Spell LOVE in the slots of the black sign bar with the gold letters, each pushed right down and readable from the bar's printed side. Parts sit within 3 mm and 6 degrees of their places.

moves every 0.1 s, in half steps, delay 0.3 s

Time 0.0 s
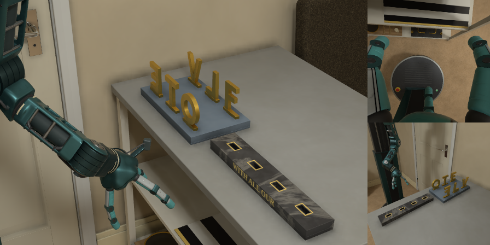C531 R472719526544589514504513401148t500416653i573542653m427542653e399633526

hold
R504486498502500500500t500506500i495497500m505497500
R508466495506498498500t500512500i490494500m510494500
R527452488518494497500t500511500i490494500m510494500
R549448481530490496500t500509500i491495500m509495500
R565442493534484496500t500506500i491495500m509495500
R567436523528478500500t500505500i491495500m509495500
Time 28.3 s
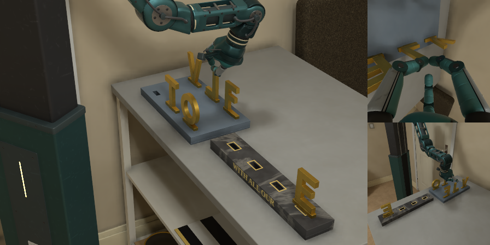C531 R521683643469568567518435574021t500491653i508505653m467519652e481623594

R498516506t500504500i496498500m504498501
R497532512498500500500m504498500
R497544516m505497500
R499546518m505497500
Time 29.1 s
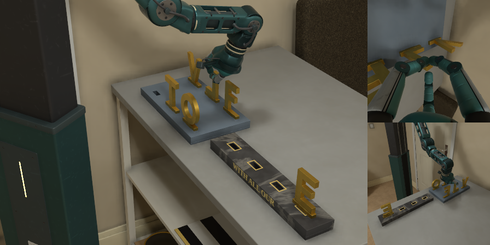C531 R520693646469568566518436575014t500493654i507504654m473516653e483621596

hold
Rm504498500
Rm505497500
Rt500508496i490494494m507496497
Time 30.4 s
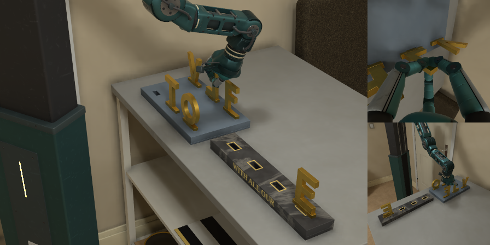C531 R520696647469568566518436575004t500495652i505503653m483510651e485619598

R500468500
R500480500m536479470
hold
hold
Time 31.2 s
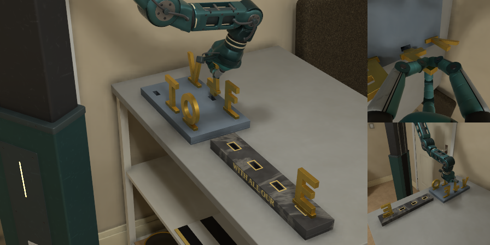C531 R520688647469568566518436575004t500495652i505503653m483510651e482621597

R496496500486546495500
R488510495488556497500
R485512491492558497500
R475508482496558496500
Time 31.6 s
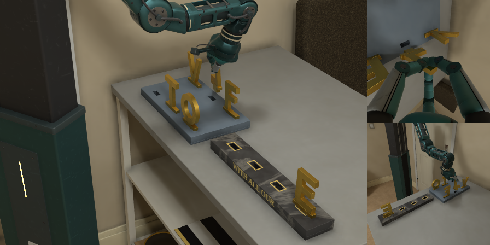C531 R521684648483573566530440574004t500495652i505503653m483510651e477625595

R466502473498560496500
R459494463500560498500
R457486457502560500500
R461482451504560502500
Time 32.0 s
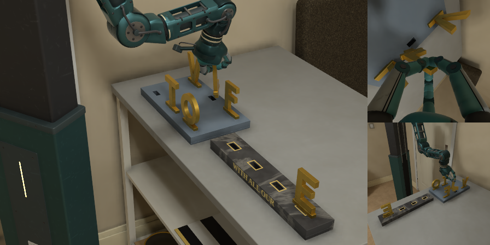C531 R518686645513577563557442559004t500495652i505503653m483510651e463632590

R470482448504560502500
R486482449502558504500
R500482450502558504500
R515484453502560504500
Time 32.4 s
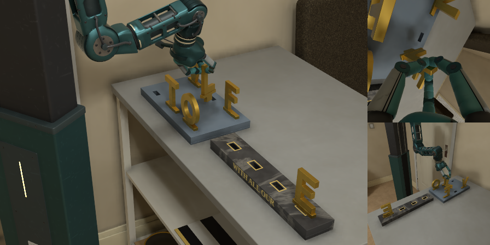C531 R510683635539576552577442528004t500495652i505503653m483510651e445637581

R525488456502560504500
R531490456500560502500
R535492458500560502500
R533494460498558504500
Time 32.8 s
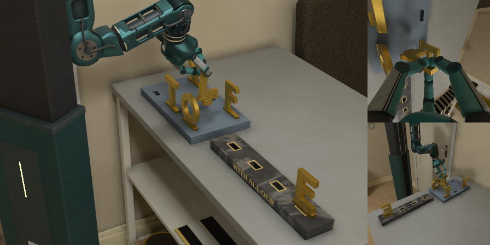C531 R511680624555577532583444492004t500495652i505503653m483510651e436638577

R531496460498558504500
R525498460498560504500
R521500459496560504500
R517502461494560502500
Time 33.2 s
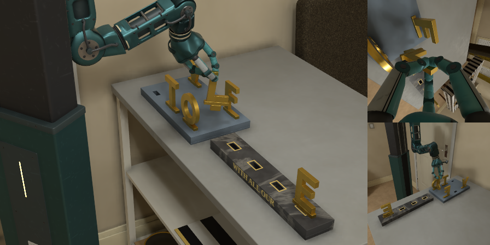C531 R518678614561579506573446458004t500495652i505503653m483510651e437638577

R515502461494560500500
R515504459494558496500
R517504457494558494500
R519506457495558490500
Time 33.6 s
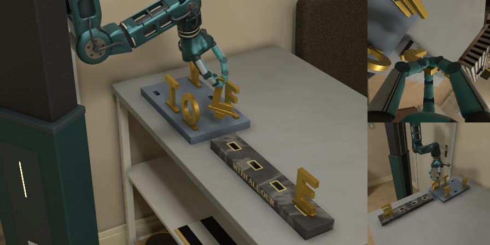C531 R523678605556580477550445433004t500495652i505503653m483510651e440638579

R523508458495556484500
R523516460493552481500
R523524464493544481500
R516534475495530486500
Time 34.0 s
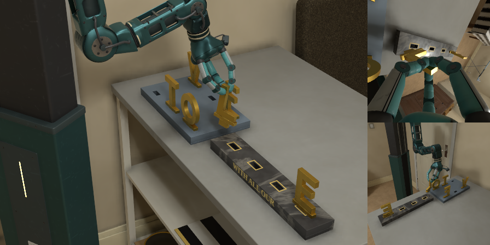C531 R526680595545575452514441421004t500495652i505503653m483510651e444638581

R509536485497516490500
R502524494498506494500
hold
R500500500500500500500
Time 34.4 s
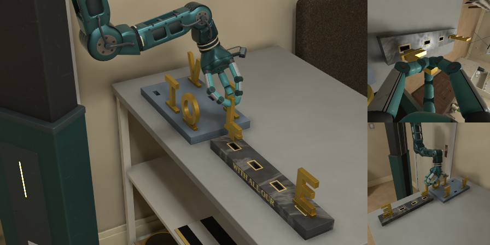C531 R530685588538569438485438423004t500495652i505503653m483510651e447637582

R500500500
hold
hold
R500504502500498498500
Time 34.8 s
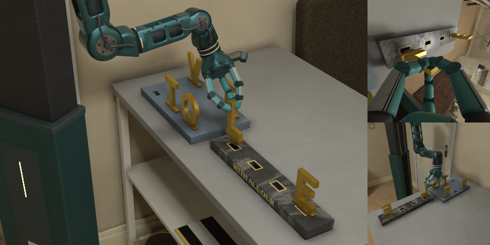C531 R531687588538568437483438424004t500495652i505503653m483510651e446637582

R498508502500496498500
R498510500
R500512500
R500514500
R500516500
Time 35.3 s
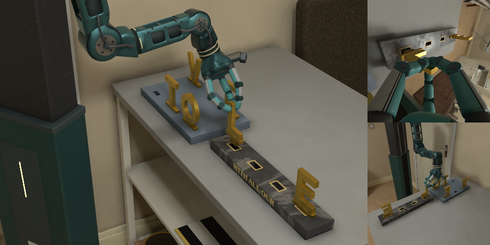C531 R531688588539567437483438423004t500495652i505503653m483510651e446637582

R500518500
R500518500
R500518500
R500516500
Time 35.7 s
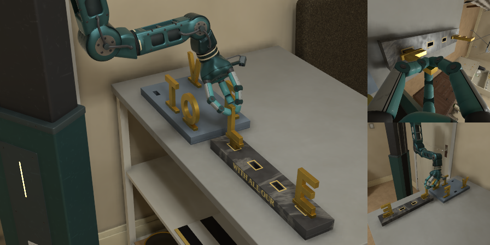C531 R531691588539567437484438423004t500495652i505503653m483510651e446637582

R500510500
R500504502502500500500
hold
hold
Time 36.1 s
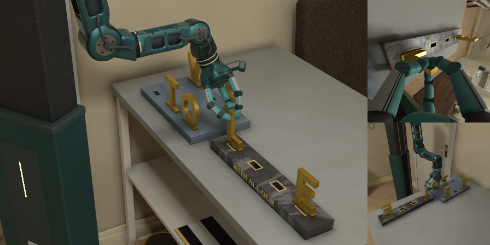C531 R531695588539567437483438423004t500495652i505503653m483510651e446637582

Rt500516489i474485478m521488486
Rt500497500i502501500m491505498
R498504500
Rm491505497
Ri500500499m488507500
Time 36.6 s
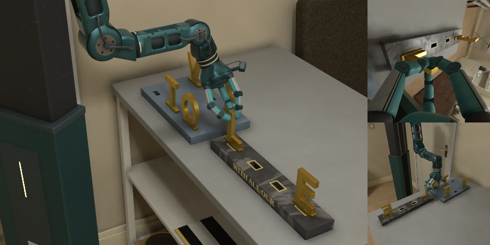C531 R531695588539567438483438423004t500494652i505503653m483510651e446637582

Rm488507503
Rm493504504
hold
Rm501500502
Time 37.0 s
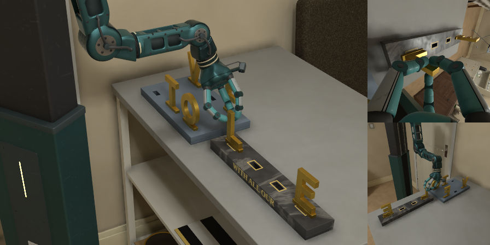C531 R531695588539568438484439423016t500491653i508504653m473516648e446637582

hold
hold
R503482510
R505462518
R508446527
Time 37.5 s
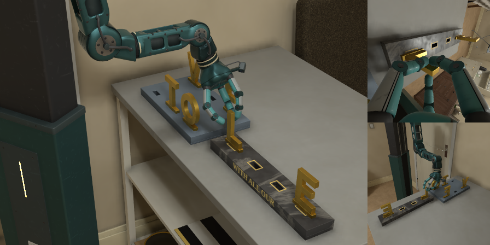C531 R531695588539568438483439423021t500491653i508505653m466520653e446637582

R506438530
R491438545504500500500
R468446558508498501500
R443466568512498499500
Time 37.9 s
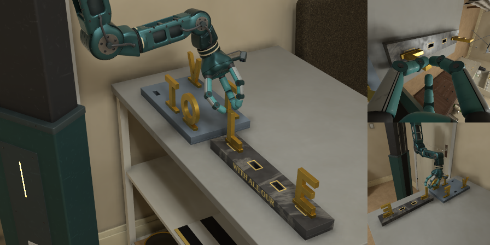C531 R532687592540568438484439423021t500491653i508505653m466519653e447637583

R421486573516496499500
R410498576514498503500
R412502576510498505500
R421504571506500506500
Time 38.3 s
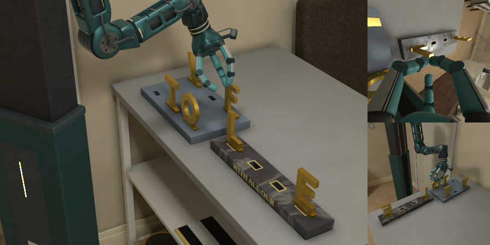C531 R523678605541572443484444418021t500491653i508505653m466519653e446637584

R432510559501502508500
R455520537
R477530514
R490522501502500502500
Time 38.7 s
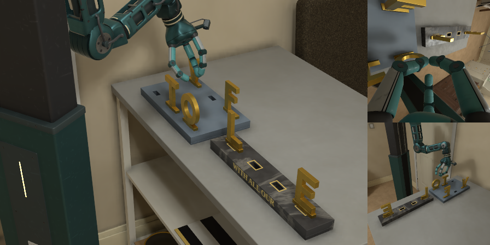C531 R505678620539576449487449415021t500491653i508505653m466519653e441638583

R498508498502500502500
hold
hold
R500518496t500503500i497498500m503498500
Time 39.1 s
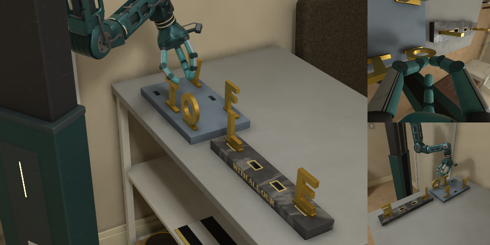C531 R500682623537577448488449415021t500491653i508505653m466519653e440638584

R501536492t500504500i496498500m505497500
R501548486
R503550484m505497500
R501544486m505497500
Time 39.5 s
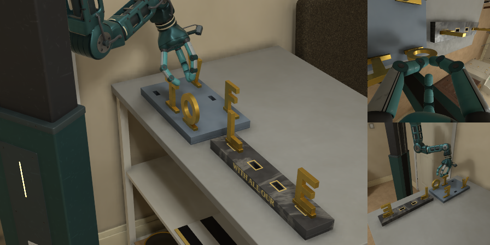C531 R500685623537577448488449415019t500492653i508504653m468519653e440638583

R499534490m505497500
R498518494m505497500
Rm505497500
Rm505497500
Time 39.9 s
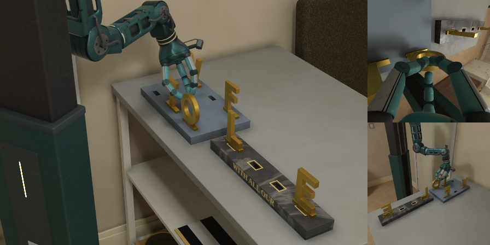C531 R501694620537577448488449415014t500493654i507504654m474515653e439638581

Rm505497500
Rm505497500
Rt500509495i489494493m508495496
Rt500522486i473485479m523486485
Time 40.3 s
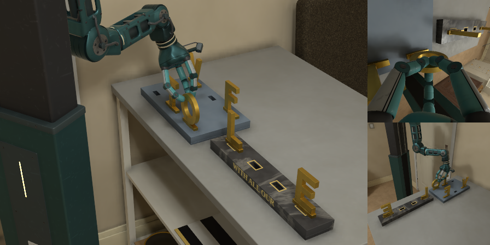C531 R501696619537577448488449415010t500493654i507504654m479512653e438638581

Rt500532477i462478463m536479472
Rt500534474i460477458m538478468
Rm537479469
Rt500533474
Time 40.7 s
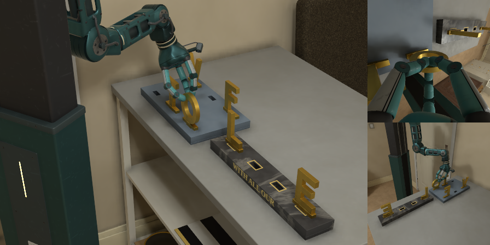C531 R501696619537577448488449415005t500494653i506503653m483510652e438638581

R500500500
R500498500
R500486500
R500470500
R500464500
R500466500
R500480500
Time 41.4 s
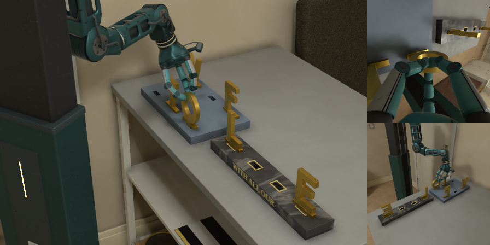C531 R501695619537577448488449415004t500495652i505503653m483510651e438638581

hold
hold
R505478492
R510458479
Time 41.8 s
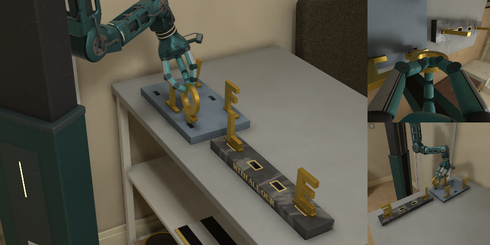C531 R501688619537577449488449415004t500495652i505503653m483510651e438638581

R524460448502502496500
R538474418502502494500
R547488399501502492500
R552494395501504492500
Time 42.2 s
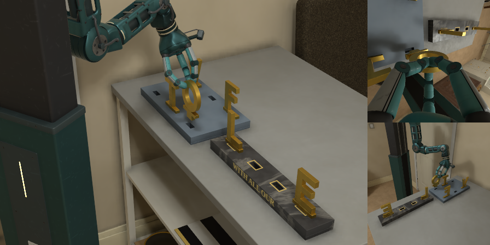C531 R502684617537577449488449415004t500495652i505503653m483510651e438638580

R554498394
R554500396496502496500
R556502396494500498500
R559504398492498499500
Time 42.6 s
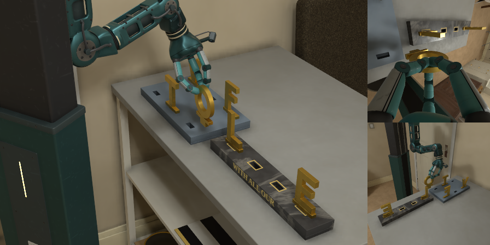C531 R511681598539577449484452414004t500495652i505503653m483510651e432638574

R569504403490498501500
R576506415490498503500
R580510452498498504500
R575516487504498506500
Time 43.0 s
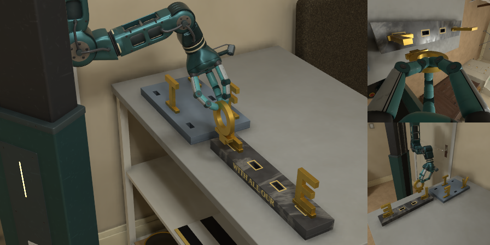C531 R523681576540575447483449415004t500495652i505503653m483510651e434638576

R550526506
R522532508
R504522506502500500500
hold
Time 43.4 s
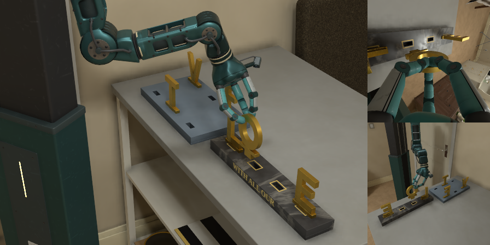C531 R539683565538575446486447416004t500495652i505503653m483510651e449637577

R498500500
hold
hold
R500504500500498498500
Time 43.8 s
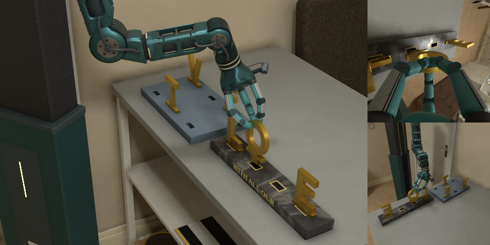C531 R542688566538576447486448416004t500495652i505503653m483510651e452636578

R498510500
R496512500500498498500
R498512500
R500514500
